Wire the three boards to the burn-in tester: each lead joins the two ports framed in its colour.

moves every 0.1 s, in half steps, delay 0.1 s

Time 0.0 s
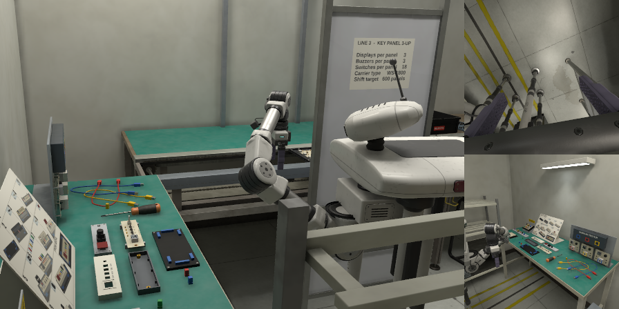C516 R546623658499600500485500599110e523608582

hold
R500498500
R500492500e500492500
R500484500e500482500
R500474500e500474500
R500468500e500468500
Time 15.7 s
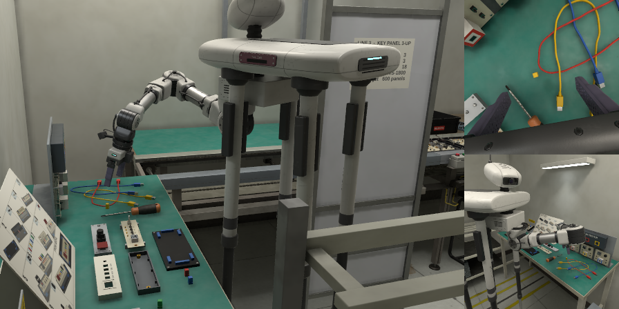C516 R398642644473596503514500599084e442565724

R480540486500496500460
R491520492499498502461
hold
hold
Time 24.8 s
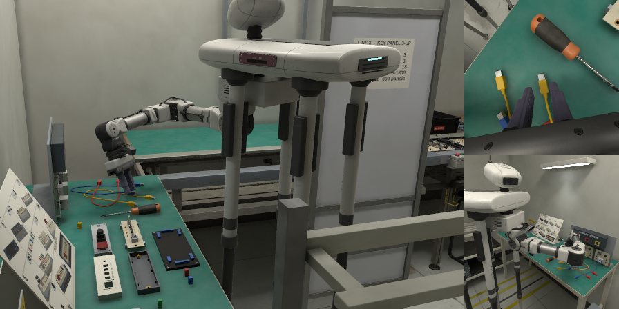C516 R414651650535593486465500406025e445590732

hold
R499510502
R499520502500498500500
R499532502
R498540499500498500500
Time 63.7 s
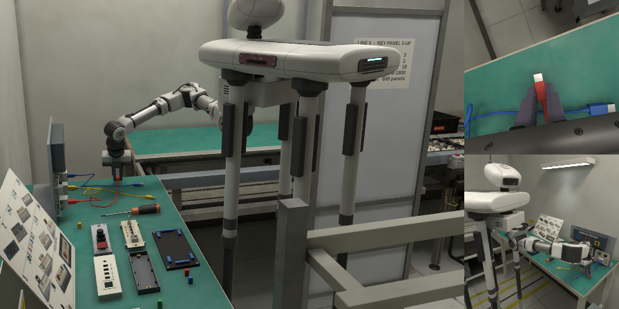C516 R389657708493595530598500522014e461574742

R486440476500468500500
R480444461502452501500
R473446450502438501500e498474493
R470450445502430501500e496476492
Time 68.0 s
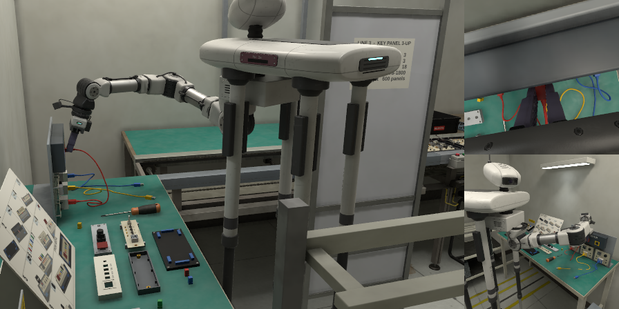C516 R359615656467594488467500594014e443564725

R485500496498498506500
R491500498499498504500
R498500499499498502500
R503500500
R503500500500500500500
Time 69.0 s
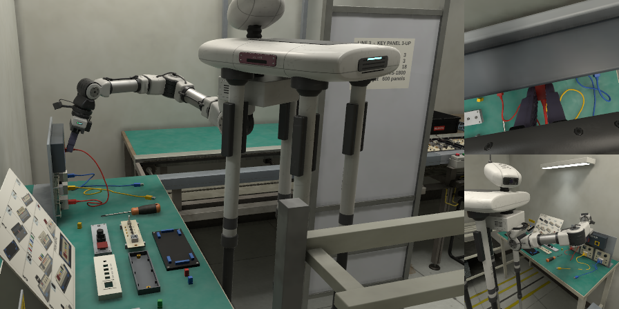C516 R359615656467594488466500594014e443564726

hold
hold
hold
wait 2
R503492500
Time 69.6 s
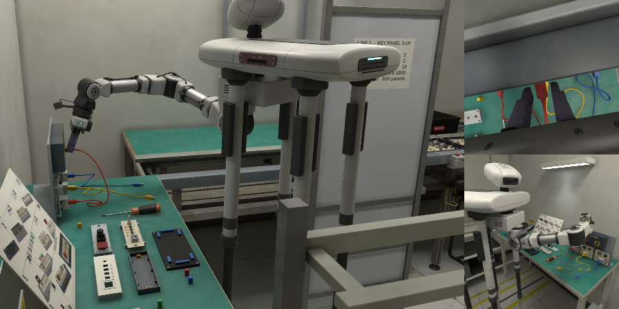C516 R359615656467594488466500594028e444564726

R509482502
R521468506500498500500
R535462510500492500497
R551472513500478500500e539492534
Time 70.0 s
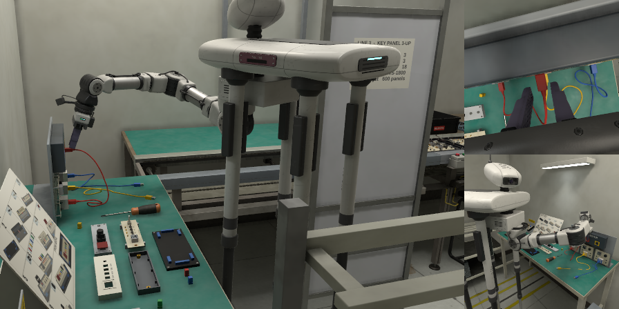C516 R363609657467594487464500593028e447562728

R564490513500460500500e544506541
R571512511500442497500e542534547
R575526509500430497500e537548543
R576532507501424498500e535552539
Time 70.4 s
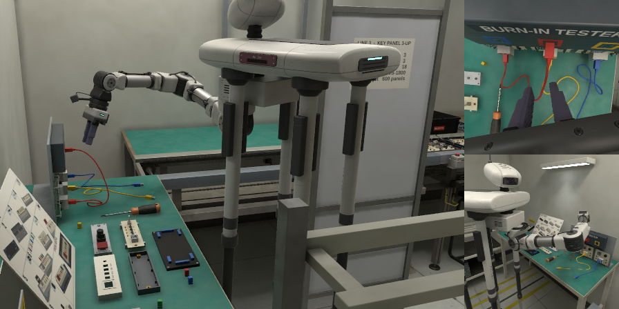C516 R378610659475594476431500573025e455567737

R576534507501422498500e532554534
R576532510501422498500e529554528
R576534510501422498500e525552523
R572538509500422500500e520546516
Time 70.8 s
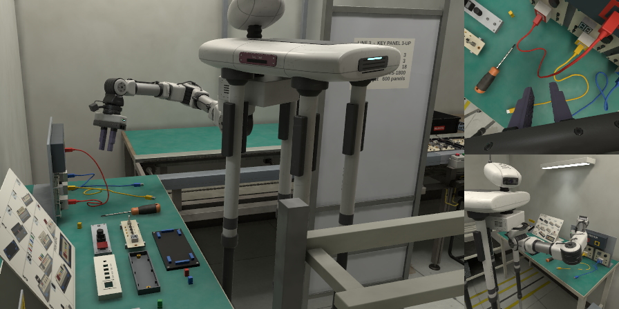C516 R394617662492594467403500524025e462578744

R568544508500422500500
R563552507503422500500
R559558506503424500500
R555560506502424501500e500540500
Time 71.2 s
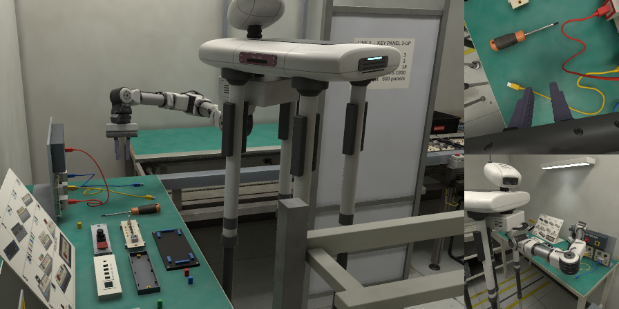C516 R408628663510595469405500469025e464589745

R553562507502422501500e500532497
R554562510502422501500e498530496
R553560507502424501500e500526497
R551562507502426501500e497530495
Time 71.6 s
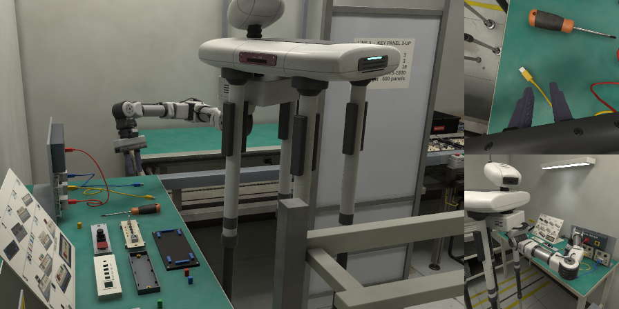C516 R419641665524595480436499423025e464595745

R545554508500432500500e497524495
R535542508500448500500
R522526505500466500500
R512512502502482501500
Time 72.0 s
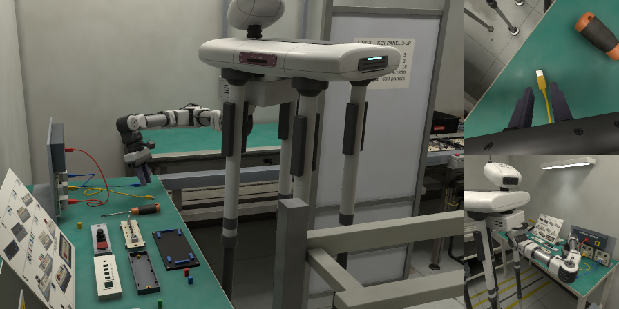C516 R427650667530595490471499404025e464600744

hold
hold
hold
R497510500500502500500
R497522500500506500500
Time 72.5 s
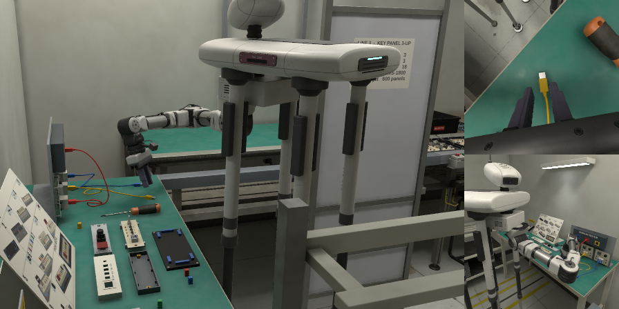C516 R427651667530595492474500404025e464600744

R498534499500508500500
R500542497500508500500
R498542499
R500534500
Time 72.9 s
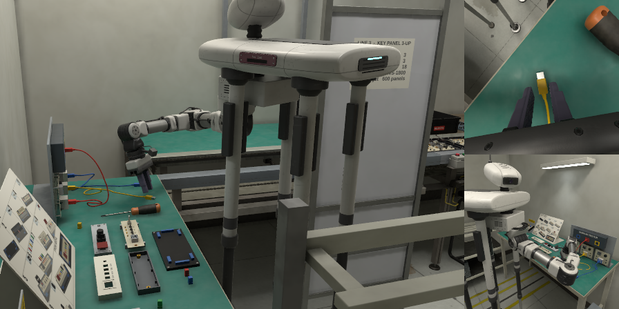C516 R427658666529595490469500405025e465605744

R500524500e501508498
R500514500
R500506500
R500502500
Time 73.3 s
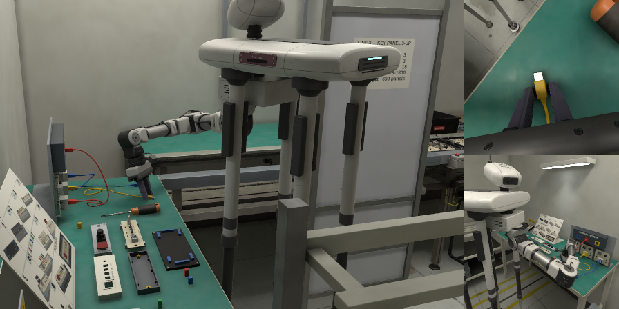C516 R427663666529595490469500405025e465606744

hold
hold
R500500500500500500475
hold
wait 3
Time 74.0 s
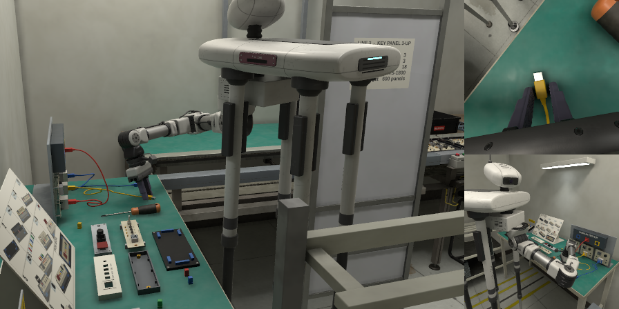C516 R427663667529595490469500405015e465606744

hold
R500494500
R500484500
R497470500500502500500
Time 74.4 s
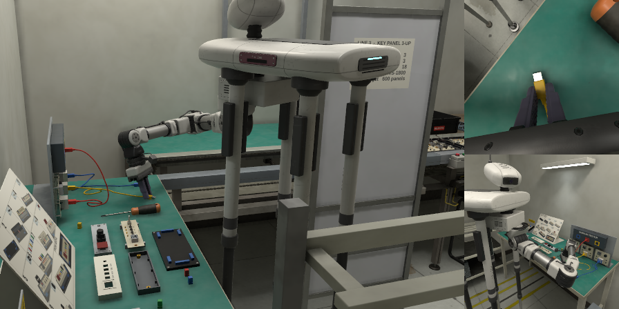C516 R427661667529595490469500405014e465605744

R496454502500504500500
R491448505498514499500e502472507
R477450512498530499500
R464456520498548499500
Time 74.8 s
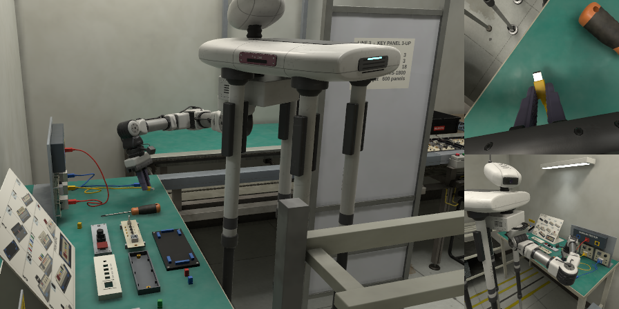C516 R424651668528595487458499409014e466600745

R453462526500562500500
R448468530501570498500e521488512
R443470529501572498500e518480512
R442468530500572500500e521484512
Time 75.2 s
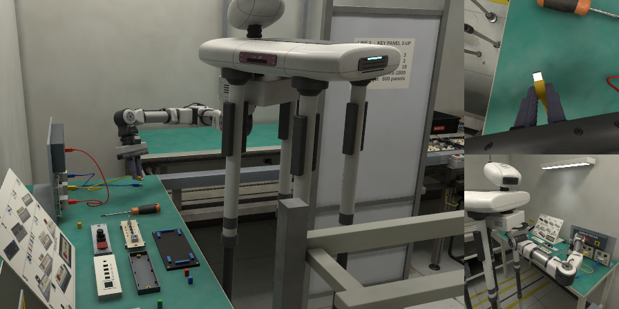C516 R414644673519595475420500439014e470598748

R442468530499572502500e518486509
R444468532498572499500e518486509
R442470533498572499500e514478508
R441468529500572500500
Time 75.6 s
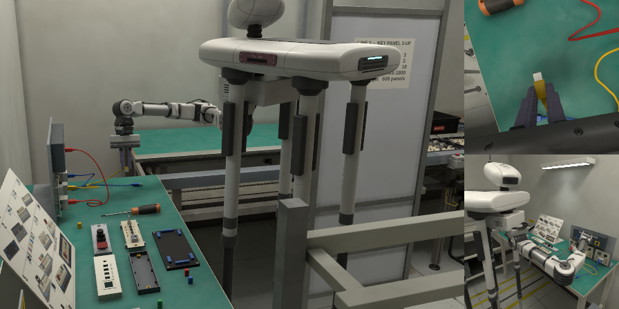C516 R401637680504595468401500488014e473594749

R441468522500572500500
R439466512500572500500
R436466503500572500500e481464495
R436466497500572500500
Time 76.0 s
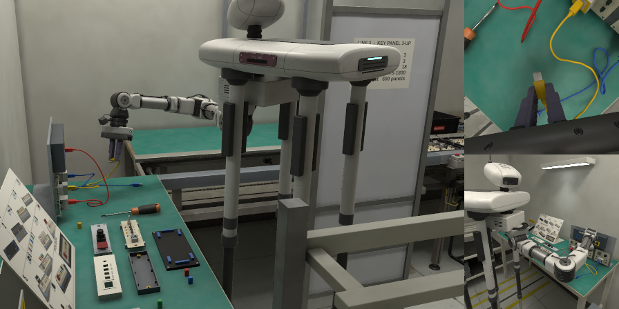C516 R388630683488595470408501540014e471588749

R438464494500572500500
R437462493500572500500
R438464494500572500500e462452477
R438466494499566502500e460452473
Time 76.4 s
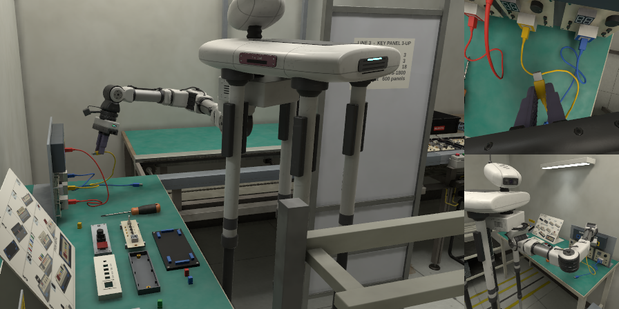C516 R375622681474595480440501580014e463579745

R441468494500554503500
R442472492502536501500
R445476492500520500500
R455484492
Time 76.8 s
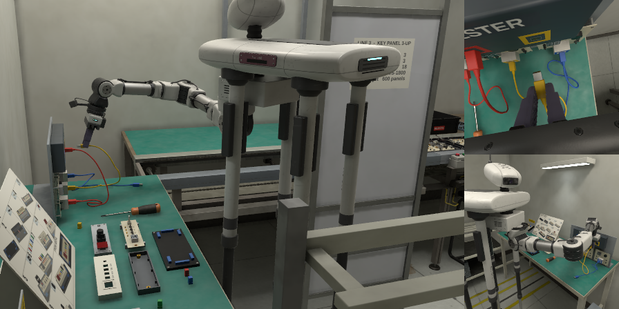C516 R362616680469594488466500594014e454573738

R468488495
R481494498
hold
hold
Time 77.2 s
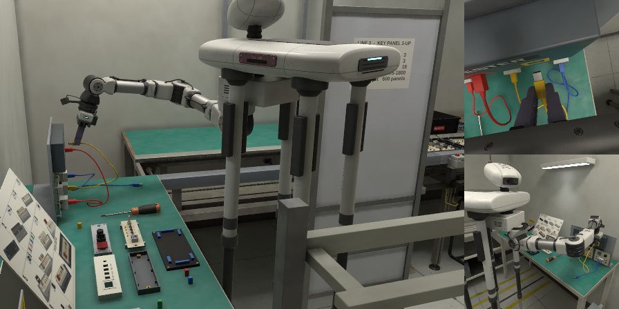C516 R358615679469594488466500594014e451573735

hold
R496498499
R491498498
R488498496
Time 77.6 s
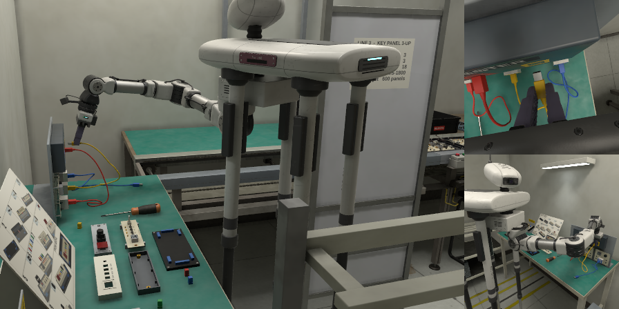C516 R357615679469594488466501594014e450573735

R485500496
R485500496
R485500496
R488500496
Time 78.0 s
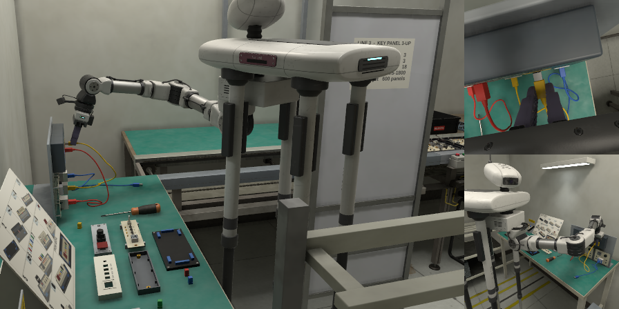C516 R354615678469594489466500594014e448573733

R491500495
Re497496497
hold
hold
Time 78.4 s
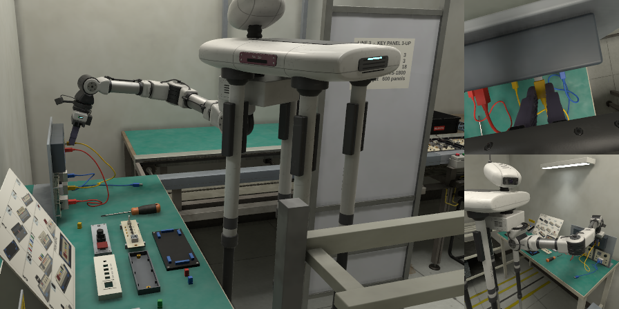C516 R353615678469594489466500594014e447572732

hold
R494500495499500502500
R489500494
R482500493499500504500
R476500491498500506500
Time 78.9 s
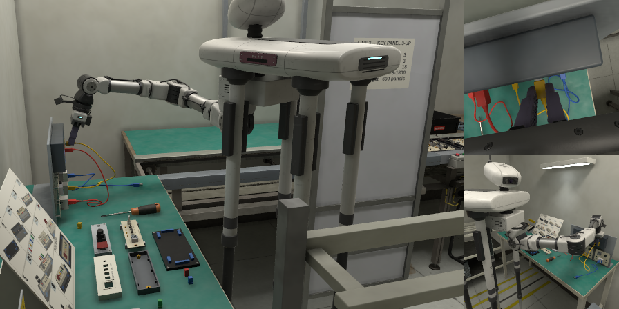C516 R353615678469595489467500594014e446572731

R475500490
R479500491498500506500
hold
hold
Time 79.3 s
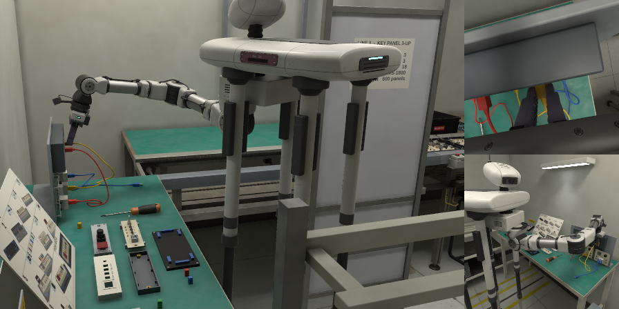C516 R352614677470595489467501594014e445573730

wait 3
R484500495498498506500
R491500495
R497500497499498504500
R503500500
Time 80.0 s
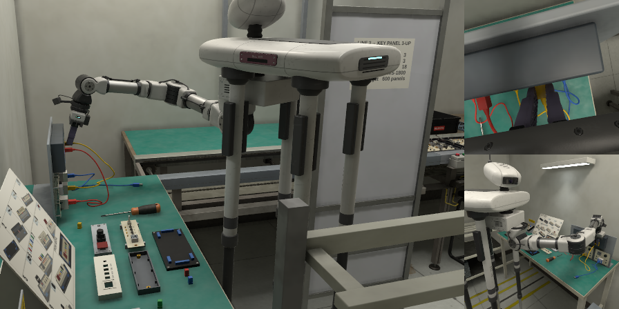C516 R352614677469595489467500594014e446573731

R503500500499498502500
hold
hold
R503500497500500500514
hold
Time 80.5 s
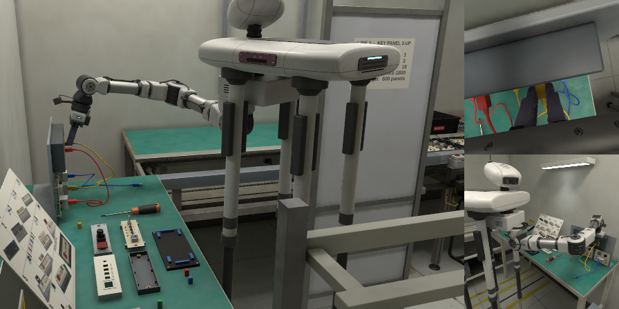C516 R352615677469594488467500594014e446573731

hold
hold
hold
R502500501
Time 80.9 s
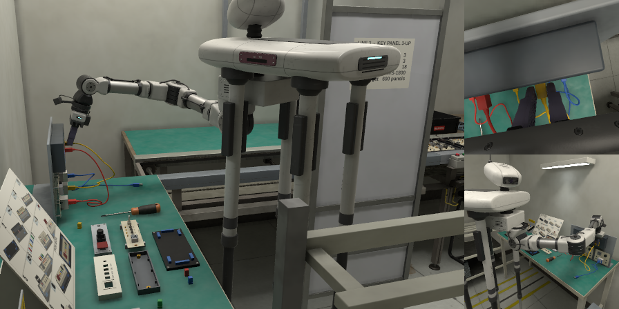C516 R352615677469594489467500594028e446573731

hold
hold
hold
R503492500e503488500
R507482503
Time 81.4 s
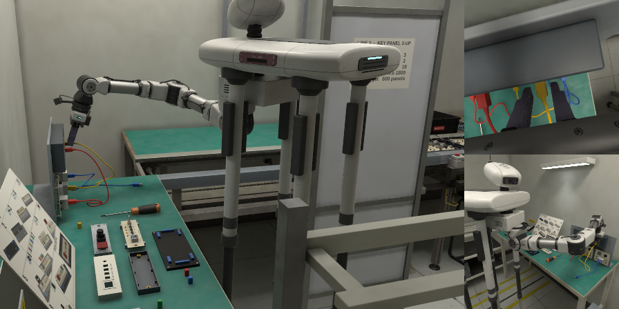C516 R352615677469594488467500594028e447572732

R518468507500498500500
R530462511500494500497
R543470514500482500500
R553482517500466500500
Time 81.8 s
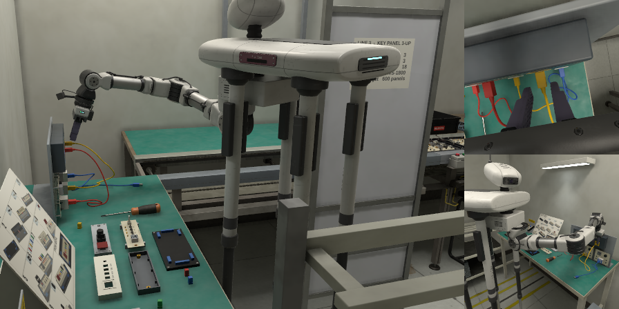C516 R357608679469594488463500593028e451570735

R557500518500448500500e544516535
R560512518501436498500
R560520518501430498500
R560522518498428499500
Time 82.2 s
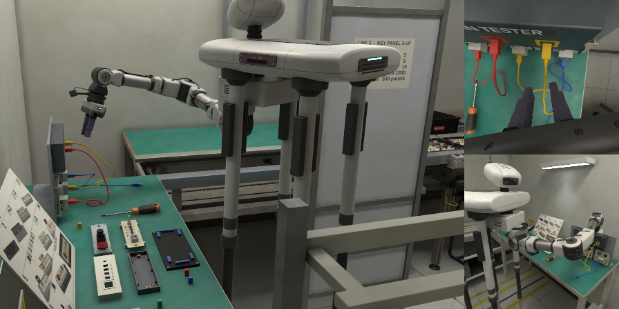C516 R369608683476594477431500572025e460575742

R562522519500426500500e531536522
R563520520500426500500
R563522520501426498500
R562524522501428498500
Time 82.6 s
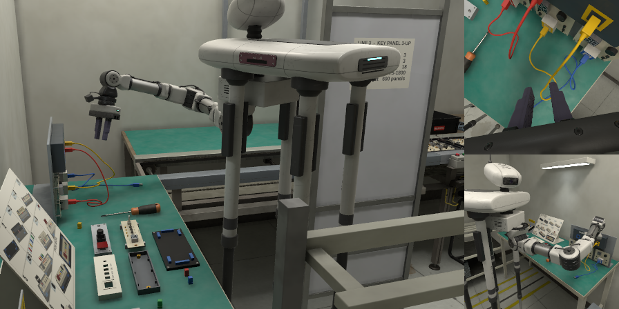C516 R382613687491594468404500527025e465583746

R559524519500428500500e515526510
R556528520500426500500e517518508
R547538518502426501500e509502505
R537548514502426501500e505494504
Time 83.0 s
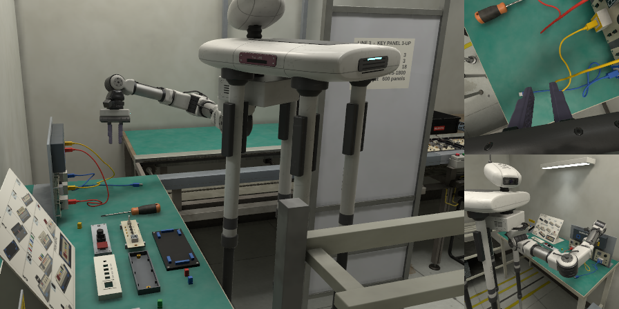C516 R394619691508595469404500474025e468587748

R530554514500428500500
R527558514500428500500
R524560514500428500500
R524560514502426501500
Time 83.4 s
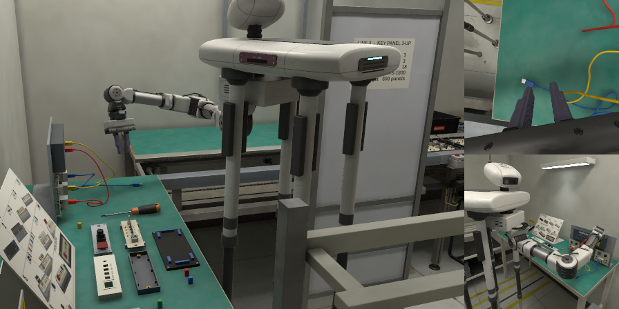C516 R401630694523595477430499428025e467592747

R524560514502426501500
R523558513502428501500
R520556514500432500500
R520552514500436500500
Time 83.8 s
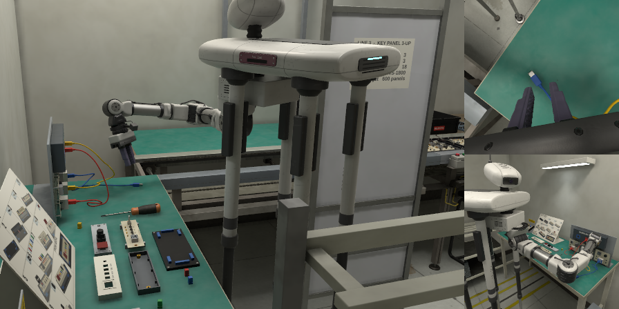C516 R406643697530595492476500403025e466598746

R514538511499452502500
R509524508499468502500
R503512503
R500504500502496501500
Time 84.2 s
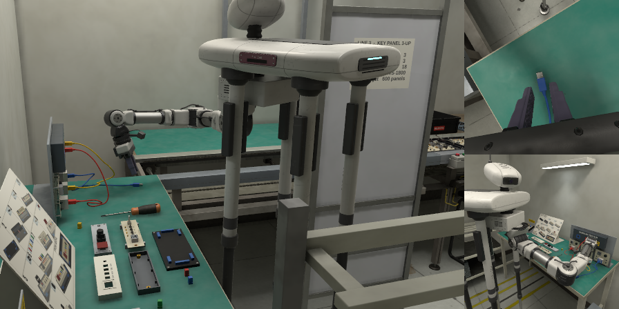C516 R409650700531595502508499400025e467601746

R500500500e494380508
R500500500500500500500
hold
hold
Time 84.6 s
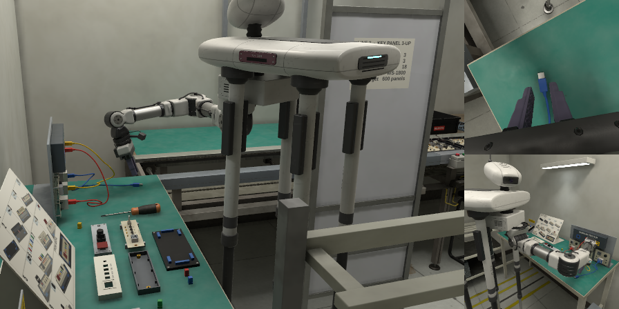C516 R409650700531595502508500400025e466586747

hold
hold
R500508500
R499520502500502500500e497506500
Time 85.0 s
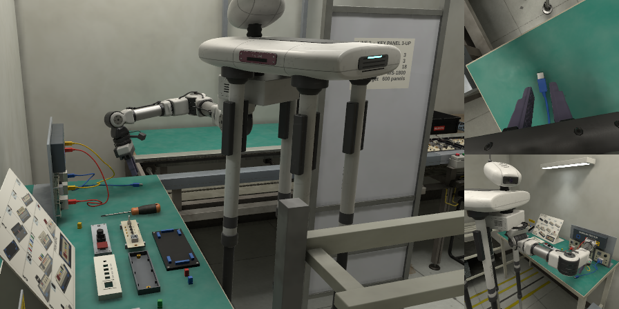C516 R409651700531595502508500400025e466586747

R497534500500504500500e496508499
R497542500500504500500
R499540502
R499534502
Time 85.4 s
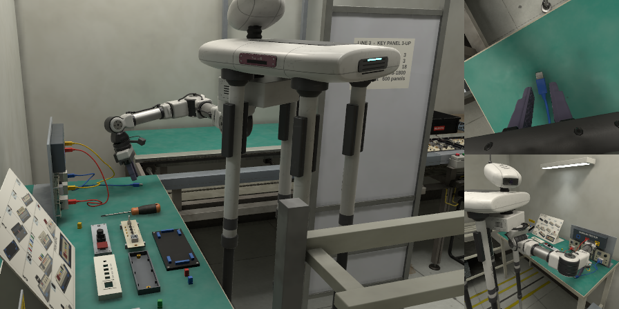C516 R408658700531595501506500400025e466589746

R499524502
R500514500
R500508500
hold
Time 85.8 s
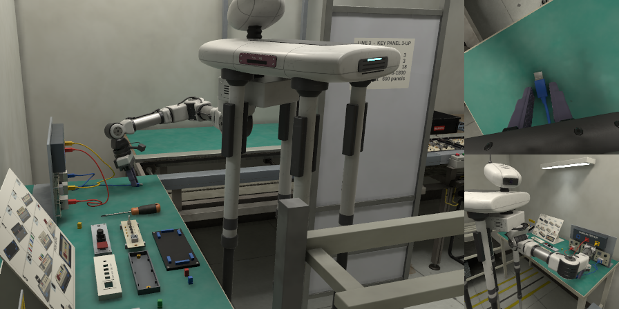C516 R408662700531595501506500400025e466592746

R500500500
hold
R500500500500500500475
R500500500
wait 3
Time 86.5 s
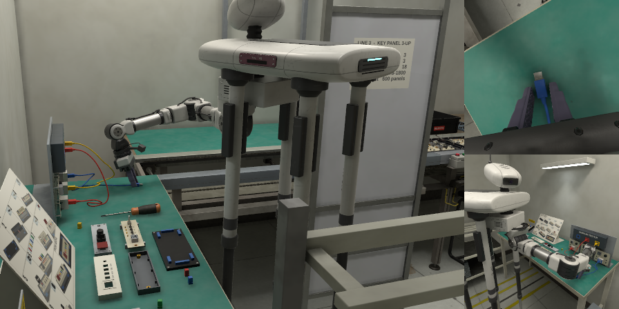C516 R408663700531595501506500400018e466592746

hold
R500498500
R500490500
R500478500500502500500
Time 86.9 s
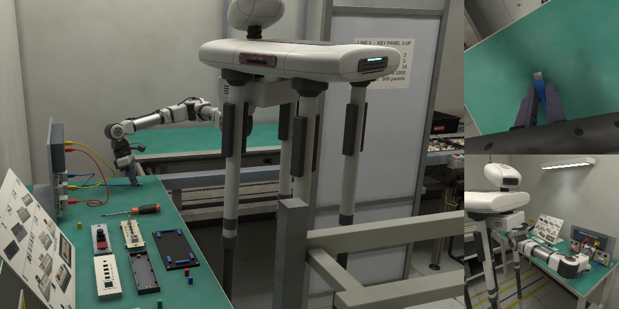C516 R408662700531595501506500400014e466591746

R500460497500504500500
R501444493500508500500e503470503
R502438481500524500500
R502442468501542498500
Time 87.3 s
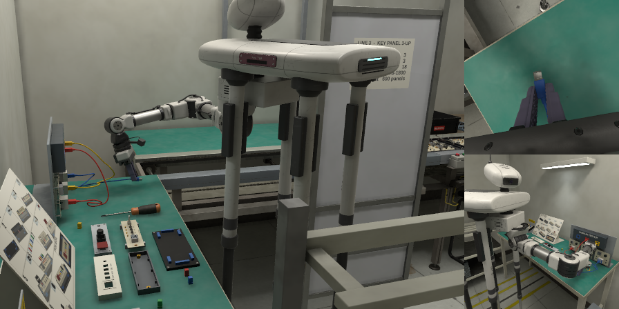C516 R408653699531595500501500400014e466586747

R502446456500558497500
R501448447498568499500e504474501
R502450443500574500500
R502450443500574500500
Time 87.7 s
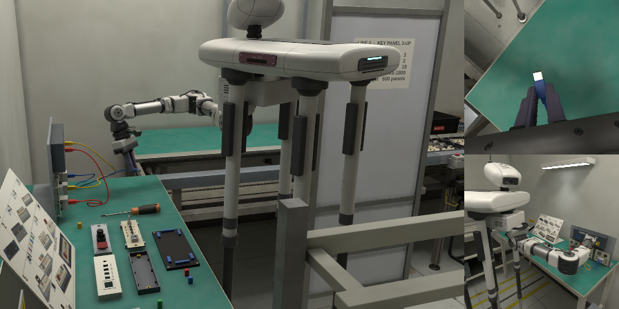C516 R409642689528595487458500409014e468582747

R501450444498574499500e516472505
R498450445498574499500
R494452444500574500500
R490456443500574500500e507462498
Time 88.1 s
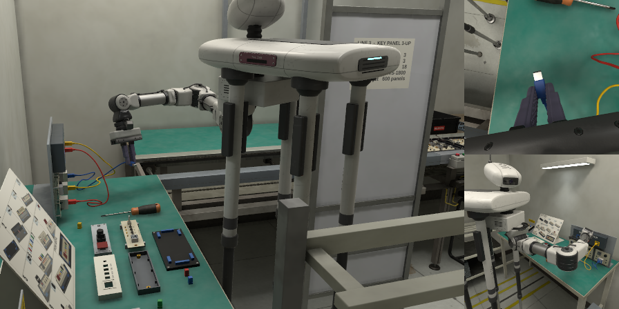C516 R409631677517595474417500444014e470576748

R482462442498574499500e501456493
R476468440498574499500e493452487
R473472437498576499500e487450482
R472472439500576500500e482442475
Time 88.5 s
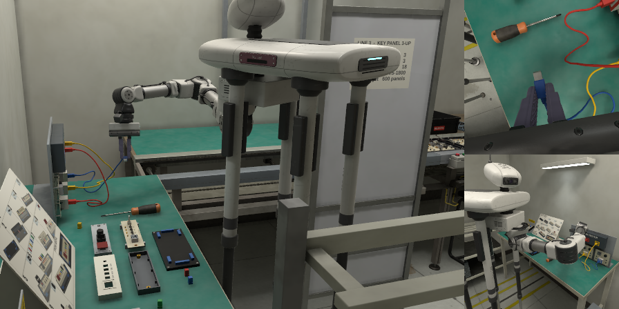C516 R405623665502595468400500495014e469565745

R471472441500574500500
R470472442500574500500e467466471
R463478447500574500500e454494471
R456484452498574499500e445508469
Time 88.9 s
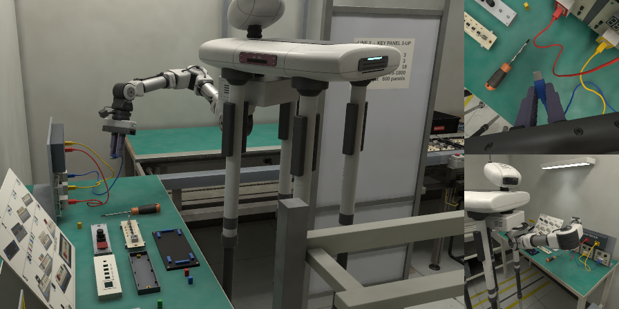C516 R399618652485595472412500547014e462558739

R446490462498576499500e442502461
R440494467500574500500e440498454
R437496470502564501500e439502451
R437498470499552502500
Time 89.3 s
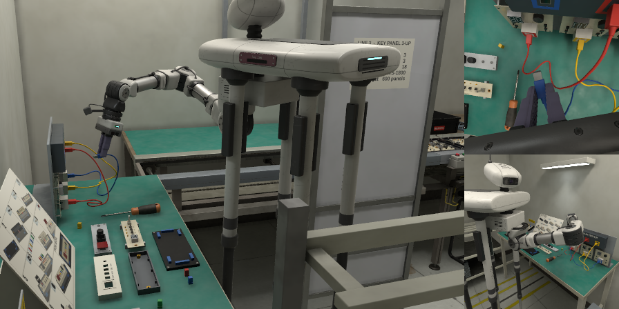C516 R387616644474595483447500585014e449558729

R443496472499534502500
R450494475500516500500
R462492480
R476496486
